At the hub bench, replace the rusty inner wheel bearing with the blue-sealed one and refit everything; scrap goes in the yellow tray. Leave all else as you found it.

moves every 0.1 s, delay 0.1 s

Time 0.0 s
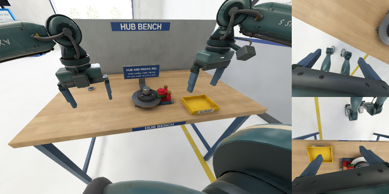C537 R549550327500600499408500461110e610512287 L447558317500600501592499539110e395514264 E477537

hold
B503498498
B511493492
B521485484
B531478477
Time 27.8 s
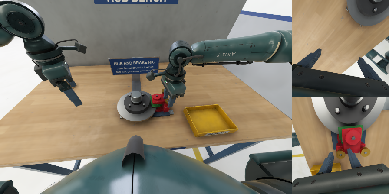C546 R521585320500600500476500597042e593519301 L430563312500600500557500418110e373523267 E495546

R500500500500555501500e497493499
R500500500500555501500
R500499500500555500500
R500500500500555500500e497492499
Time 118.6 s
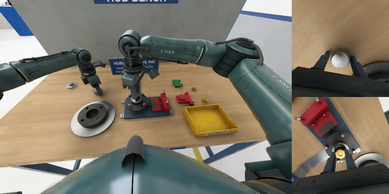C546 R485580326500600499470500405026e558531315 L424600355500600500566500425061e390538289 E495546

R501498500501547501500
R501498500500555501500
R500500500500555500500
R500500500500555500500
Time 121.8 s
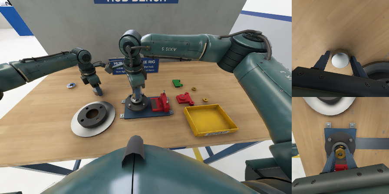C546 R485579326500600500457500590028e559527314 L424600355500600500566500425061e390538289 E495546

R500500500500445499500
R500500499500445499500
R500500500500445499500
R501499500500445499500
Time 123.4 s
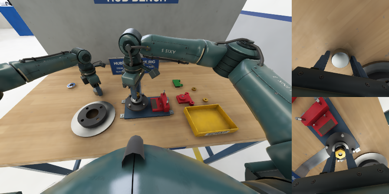C546 R485578326500600500470500405028e559532315 L424600355500600500566500425061e391538289 E495546

R509478505500508500500 L507472496
R516479510500515500500 L515466493
R527490518500524500500 L528472488
R537505523500531500500e530500495 L539481483e507488504
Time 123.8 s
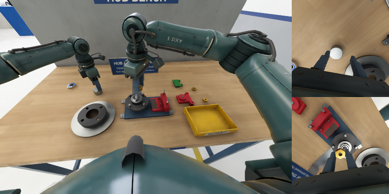C546 R490570329500600500454500411028e562528314 L429588353500600500566500425061e390534288 E495546

R541513526500535501500e534503493 L543486481
R542513526500536501500 L544488479
R542514526500536500500 L544488479
R542514526500536500500 L544488479
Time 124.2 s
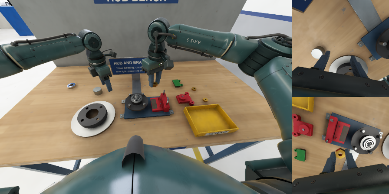C546 R506574339499600500419500441028e575529311 L445582345500600500566500425061e394529291 E495546

R542514527500536500500 L544488479
R542513526500536500500 L544488479e521489510
R542513526500536500500 L543489480e523488510
R542514526500536500500 L543489480
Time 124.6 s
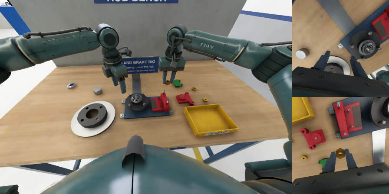C546 R526581352500600500400500500028e586532308 L467576335500600500566500425061e402526295 E495546

R542514527500536499500 L541492481
R542514526501536499500 L535497483
R541513526501536500500 L522505489
R541513526501536500500 L510511495
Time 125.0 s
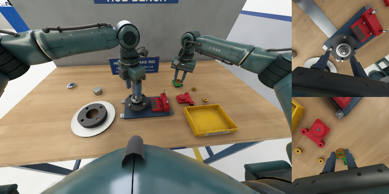C546 R545587364500600500415500553028e591535305 L483574327500600500566500425061e413523299 E495546

R541513526500536500500 L503509499
R541513526500536500500 L500504500
R540513525501534500500
R536513522501532499500
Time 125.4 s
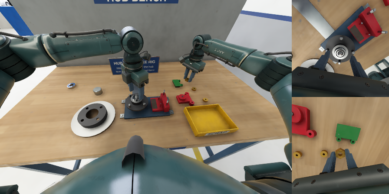C546 R563593375500600499456500590028e591538305 L485577327500600500566500425061e415525300 E495546

R523515515501526499500
R511516508501519500500
R503514503500510500500
R501509501500503500500
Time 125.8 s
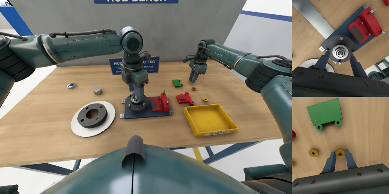C546 R572600381500600500491500600028e587541307 L484577327500600500566500425061e414525300 E495546

R500504500
R499501500500500500513
R499501500
hold
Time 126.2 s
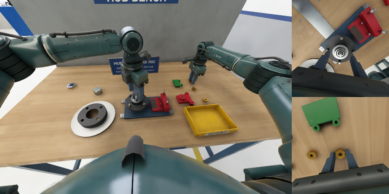C546 R572602381500600500492500600036e586542308 L484577327500600500566500425061e414525300 E495546

hold
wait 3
L501506500
L501513500500500500488
L500515499
